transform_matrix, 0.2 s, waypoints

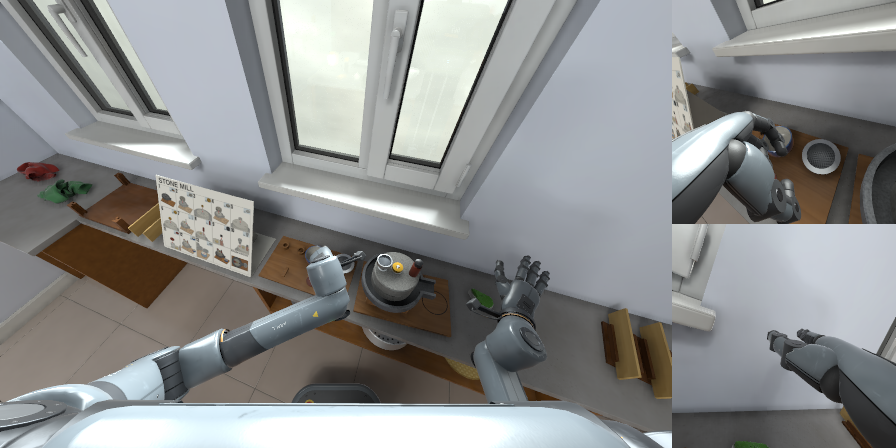R 395 -455 191, 54 -20 -82, 50 -71 50, 47, tips 71 87 86, 34 146 93, 6 155 100, -22 148 93. L 477 5 152, 11 -31 -95, -85 -53 8, 16, tips 17 -24 108, 26 -69 109, 6 -44 75, -13 -40 67. Base. Head 0 50. Camera 127 0 783, 64 0 -77, 0 -100 0
right matrix: 0.680 0.495 0.541 0.395 0.676 -0.710 -0.199 -0.455 0.285 0.501 -0.817 0.191; gripper: 0.047; thumb: 0.071 0.087 0.086; index: 0.034 0.146 0.093; middle: 0.006 0.155 0.100; ring: -0.022 0.148 0.093
left matrix: 0.522 -0.846 0.108 0.477 -0.791 -0.528 -0.308 0.005 0.318 0.076 -0.945 0.152; gripper: 0.016; thumb: 0.017 -0.024 0.108; index: 0.026 -0.069 0.109; middle: 0.006 -0.044 0.075; ring: -0.013 -0.040 0.067
base: 0.000 0.000 0.000
head: 0.002 0.873

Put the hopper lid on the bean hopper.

right index: 0.034 0.146 0.092; middle: 0.006 0.157 0.097
left matrix: 0.583 -0.809 0.081 0.481 -0.786 -0.586 -0.197 0.030 0.207 0.051 -0.977 0.128; index: 0.026 -0.067 0.108; middle: 0.006 -0.043 0.075
head: 0.005 0.872
